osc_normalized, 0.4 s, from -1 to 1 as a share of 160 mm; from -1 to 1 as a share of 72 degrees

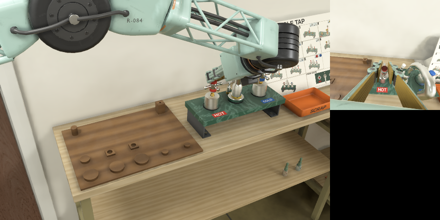R 1135 209 195, 5 77 -63, 100 -7 -1, 22. Camera 588 -576 720, 35 74 -57, 91 -42 1

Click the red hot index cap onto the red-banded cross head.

[-0.001, 0.001, -0.048, 0.001, 0.002, 0.001, 0.63]
